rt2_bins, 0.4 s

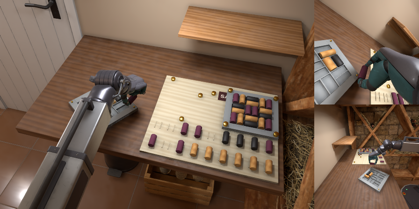R 763 -196 941, 6 -2 -100, 86 -51 7, 20, tips 15 15 122, 15 69 123, 7 31 74, -8 28 66, -17 30 58. Base. Camera 42 -300 1725, 66 1 -75, 1 -100 0

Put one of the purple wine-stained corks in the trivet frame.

0 172 183 127 132 135 94 239 128 128 128 128 128 128 128 129 126 128 129 127 128 129 127 128 128 128
